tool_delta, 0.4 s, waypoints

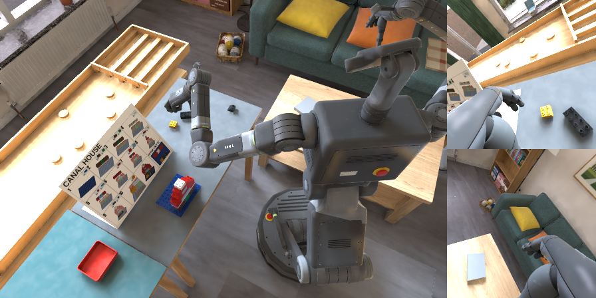R 546 786 992, 0 100 0, -5 0 100, 96, tips 15 -12 123, 21 106 124, 4 106 125, -13 107 122, -28 104 102. L -231 1052 871, 0 100 -1, 100 0 0, 76, tips 15 -1 124, 23 -92 126, 6 -92 125, -10 -40 66, -22 -39 59. Base. Camera 1207, -3 85 53, 100 4 0

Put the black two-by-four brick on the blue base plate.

R500501501500500500500 L575498575500501491499t500499500i500500500m500500500r500500500l500500500 B500500500
